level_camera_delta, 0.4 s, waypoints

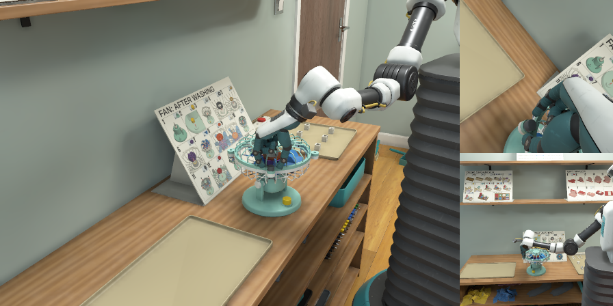R 91 452 938, 0 100 0, -98 0 20, 16, tips 15 26 124, 15 69 125, 7 43 69, -10 40 60, -22 40 54. Base. Camera 627, -1 41 91, 100 2 0

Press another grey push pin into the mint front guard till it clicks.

R500475504500500500501t500500500i500500500m499500505r500500504l501500504
